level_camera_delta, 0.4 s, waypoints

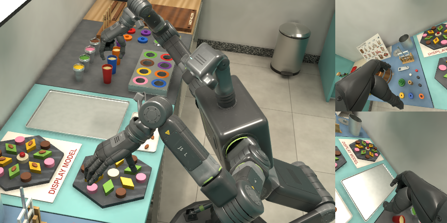R -147 873 1508, 1 100 0, -97 1 -25, 32, tips 15 14 124, 15 79 126, 6 44 74, -10 40 66, -21 39 59. L -83 840 852, 0 100 0, 97 0 26, 96, tips 15 12 123, 21 -106 124, 4 -106 125, -13 -107 122, -28 -104 102. Base. Camera 1139, 4 60 80, 100 -7 0

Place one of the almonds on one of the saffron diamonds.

R502499501500500500499t500500500i500500500m500500500r500500500l499500500 L502499501500500500500 B445464446
